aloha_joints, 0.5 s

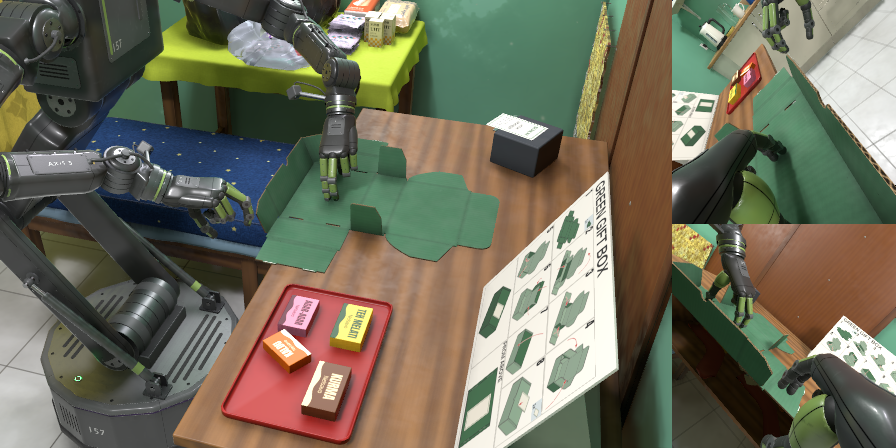R joints 1 74 -42 133 -16 -34 79, 388 -228 842, 41 15 -90, 85 30 43, 56, tips 15 11 125, 23 82 126, 7 82 125, -10 40 66, -21 39 60. L joints 63 26 -77 78 85 -51 -45, 524 18 816, 15 -1 -99, -9 100 -2, 92, tips 14 7 124, 24 -100 126, 6 -99 125, -10 -40 65, -21 -39 58. Torso joints 407. Base. Camera 872 -1246 1615, -22 79 -57, 96 28 2
[1.103, 0.451, -1.345, 1.366, 1.492, -0.886, -0.779, 0.96, 0.014, 0.007, 0.124, 0.024, -0.100, 0.126, 0.006, -0.099, 0.125, -0.010, -0.040, 0.065, -0.021, -0.039, 0.058, 0.024, 1.299, -0.741, 2.316, -0.275, -0.597, 1.377, 0.58, 0.015, 0.011, 0.125, 0.023, 0.082, 0.126, 0.007, 0.082, 0.125, -0.010, 0.040, 0.066, -0.021, 0.039, 0.060, 0.407, 0.000, 0.000, 0.000]

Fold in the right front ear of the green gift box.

[1.077, 0.443, -1.357, 1.333, 1.486, -0.870, -0.807, 0.92, 0.015, 0.005, 0.124, 0.024, -0.098, 0.125, 0.006, -0.098, 0.125, -0.010, -0.040, 0.064, -0.021, -0.039, 0.058, 0.076, 1.039, -0.836, 2.221, -0.359, -0.676, 1.263, 0.58, 0.014, 0.011, 0.125, 0.023, 0.082, 0.126, 0.007, 0.082, 0.125, -0.010, 0.040, 0.066, -0.021, 0.039, 0.059, 0.406, 0.000, 0.000, 0.000]
